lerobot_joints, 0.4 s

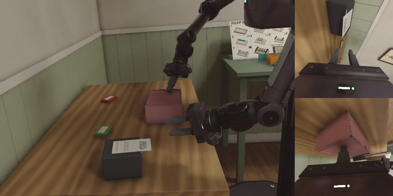R joints 49 54 -88 108 -20 -19 63, 460 -62 93, 39 55 -74, -81 58 0, 0. L joints 42 76 -114 89 54 10 -5, 464 383 107, 89 -36 -27, 30 3 95, 30. Torso joints 831. Base. Camera 471 1202 483, 7 -95 -32, -100 -5 -7
{"right_j1.pos": 49.4, "right_j2.pos": 53.7, "right_j3.pos": -88.4, "right_j4.pos": 108.4, "right_j5.pos": -20.4, "right_j6.pos": -18.6, "right_j7.pos": 62.8, "right_grip.pos": 0, "left_j1.pos": 41.6, "left_j2.pos": 76.2, "left_j3.pos": -114.4, "left_j4.pos": 89.3, "left_j5.pos": 54.1, "left_j6.pos": 9.7, "left_j7.pos": -5.1, "left_grip.pos": 27, "t1.pos": 830.8, "forward.pos": 0.0, "left.pos": 0.0, "turn_left.pos": 0.0}

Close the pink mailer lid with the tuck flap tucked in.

{"right_j1.pos": 49.2, "right_j2.pos": 53.4, "right_j3.pos": -88.6, "right_j4.pos": 108.1, "right_j5.pos": -20.6, "right_j6.pos": -18.5, "right_j7.pos": 62.8, "right_grip.pos": 0, "left_j1.pos": 42.4, "left_j2.pos": 74.8, "left_j3.pos": -115.8, "left_j4.pos": 80.5, "left_j5.pos": 56.5, "left_j6.pos": 12.2, "left_j7.pos": 1.9, "left_grip.pos": 27, "t1.pos": 830.9, "forward.pos": 0.0, "left.pos": 0.0, "turn_left.pos": 0.0}
